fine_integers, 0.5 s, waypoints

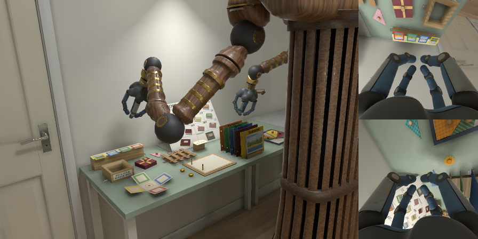R 613 -194 185, 38 2 -92, -49 85 -18, 24, tips 0 -21 179, 22 0 179, 0 22 179, -22 0 179. L 601 540 300, 46 27 -85, -83 46 -31, 24, tips 0 22 179, 22 0 179, 0 -22 179, -21 0 179. Camera -760 1005 646, 85 -46 -27, -49 -87 -5
61255,-19369,18467,-7604,26484,-1209,2396,0,-2132,17877,2182,0,17875,-16,2223,17864,-2174,14,17881,60109,54003,30005,-13906,21757,-331,2409,0,2186,17851,2151,9,17892,1,-2183,17859,-2137,11,17900

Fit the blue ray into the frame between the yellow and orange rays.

62050,-8601,17539,-12525,28302,-212,2425,0,-2215,17880,2171,-3,17877,62,2228,17864,-2163,12,17883,60040,54044,30014,-13793,21754,-388,2426,0,2189,17877,2154,0,17869,1,-2127,17871,-2130,1,17871
